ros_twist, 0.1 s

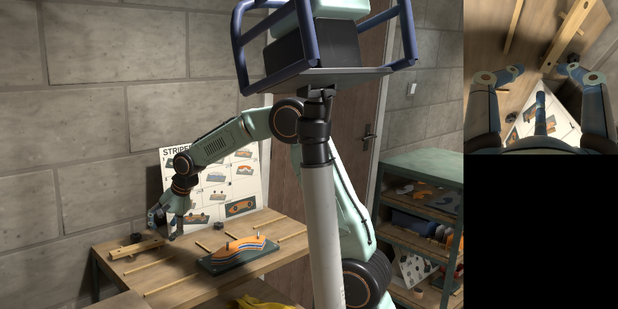R 545 72 927, 39 4 -92, 91 -19 38, 59, tips 0 -38 147, 32 18 146, -32 18 147. Base. Camera -340 767 1480, 64 -72 -27, -74 -67 2

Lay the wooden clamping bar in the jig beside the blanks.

twist: {linear: {x: 0.129, y: 0.120, z: -0.049}, angular: {x: -0.12, y: 0.91, z: 0.01}}
gripper: {position: 0.059}
thumb: {thumb_x: 0.000, thumb_y: 0.000, thumb_z: 0.000}
index: {index_x: 0.000, index_y: 0.000, index_z: 0.000}
middle: {middle_x: 0.000, middle_y: 0.000, middle_z: 0.000}
cmd_vel: {linear: {x: 0.000, y: 0.000}, angular: {z: 0.00}}
